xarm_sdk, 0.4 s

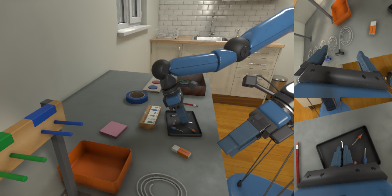R 564 43 21, -46 5 -89, 12 99 0, 9. L 496 336 138, 72 20 -66, -41 -65 -64, 94. Camera 642 657 409, 11 -89 -44, -99 -13 0
right.set_servo_cartesian([563.6, 43.3, 21.1, -179.9, -27.4, 173.2])
right.set_gripper_position(84)
left.set_servo_cartesian([496.4, 335.8, 138.2, -136.0, -22.7, -52.4])
left.set_gripper_position(850)

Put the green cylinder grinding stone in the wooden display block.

right.set_servo_cartesian([573.5, 43.9, 43.4, -178.9, -26.3, 172.7])
right.set_gripper_position(78)
left.set_servo_cartesian([496.5, 335.9, 138.2, -136.0, -22.7, -52.4])
